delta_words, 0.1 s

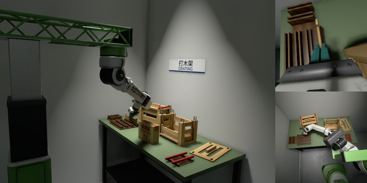R -50 491 1806, -33 79 52, 85 0 53, 7. Base. Camera 1355, 0 14 99, 100 -3 0

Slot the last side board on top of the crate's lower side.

R up 2 tipaway 0 close 7
